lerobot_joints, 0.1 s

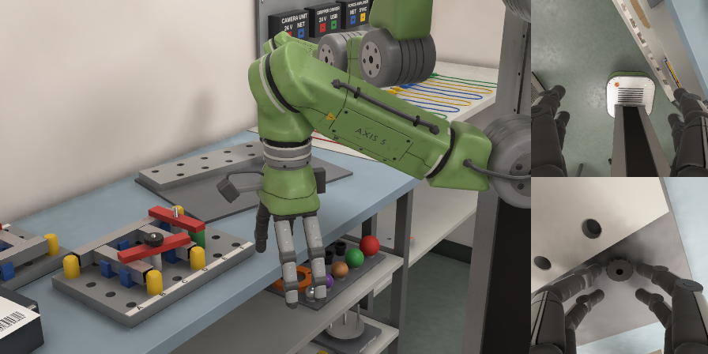R joints 82 1 66 22 140 123 -117, 154 -621 28, 2 19 -98, -99 13 0, 41, tips 18 -28 147, 18 28 147, -18 28 147, -18 -29 147. L joints -17 -47 88 75 112 157 -141, 373 108 154, 0 0 -100, 0 -100 0, 126, tips 18 74 147, 18 -74 147, -18 -74 147, -18 74 147. Torso joints 784. Base. Camera 603 868 606, -24 -90 -38, -96 26 -2
{"right_j1.pos": 81.8, "right_j2.pos": 0.8, "right_j3.pos": 66.1, "right_j4.pos": 21.6, "right_j5.pos": 140.2, "right_j6.pos": 123.3, "right_j7.pos": -116.9, "right_grip.pos": 32, "right_thumb_x.pos": 18.4, "right_thumb_y.pos": -28.4, "right_thumb_z.pos": 146.8, "right_index_x.pos": 18.4, "right_index_y.pos": 28.4, "right_index_z.pos": 146.7, "right_middle_x.pos": -18.4, "right_middle_y.pos": 28.5, "right_middle_z.pos": 147.0, "right_ring_x.pos": -18.4, "right_ring_y.pos": -28.5, "right_ring_z.pos": 146.9, "left_j1.pos": -16.7, "left_j2.pos": -47.0, "left_j3.pos": 88.4, "left_j4.pos": 74.7, "left_j5.pos": 111.9, "left_j6.pos": 157.3, "left_j7.pos": -141.5, "left_grip.pos": 100, "left_thumb_x.pos": 18.4, "left_thumb_y.pos": 74.0, "left_thumb_z.pos": 146.6, "left_index_x.pos": 18.4, "left_index_y.pos": -74.1, "left_index_z.pos": 146.5, "left_middle_x.pos": -18.4, "left_middle_y.pos": -74.1, "left_middle_z.pos": 146.5, "left_ring_x.pos": -18.4, "left_ring_y.pos": 74.1, "left_ring_z.pos": 146.5, "t1.pos": 784.4, "forward.pos": 0.0, "left.pos": 0.0, "turn_left.pos": 0.0}

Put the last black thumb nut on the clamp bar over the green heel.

{"right_j1.pos": 81.8, "right_j2.pos": 0.8, "right_j3.pos": 65.8, "right_j4.pos": 21.7, "right_j5.pos": 140.4, "right_j6.pos": 123.0, "right_j7.pos": -116.8, "right_grip.pos": 32, "right_thumb_x.pos": 18.4, "right_thumb_y.pos": -26.9, "right_thumb_z.pos": 146.8, "right_index_x.pos": 18.4, "right_index_y.pos": 26.9, "right_index_z.pos": 146.6, "right_middle_x.pos": -18.4, "right_middle_y.pos": 26.5, "right_middle_z.pos": 147.0, "right_ring_x.pos": -18.4, "right_ring_y.pos": -27.1, "right_ring_z.pos": 146.8, "left_j1.pos": -16.7, "left_j2.pos": -47.0, "left_j3.pos": 88.4, "left_j4.pos": 74.7, "left_j5.pos": 111.8, "left_j6.pos": 157.4, "left_j7.pos": -141.5, "left_grip.pos": 100, "left_thumb_x.pos": 18.4, "left_thumb_y.pos": 74.0, "left_thumb_z.pos": 146.6, "left_index_x.pos": 18.4, "left_index_y.pos": -74.1, "left_index_z.pos": 146.5, "left_middle_x.pos": -18.4, "left_middle_y.pos": -74.1, "left_middle_z.pos": 146.5, "left_ring_x.pos": -18.4, "left_ring_y.pos": 74.1, "left_ring_z.pos": 146.5, "t1.pos": 784.4, "forward.pos": -0.1, "left.pos": 0.0, "turn_left.pos": 0.0}
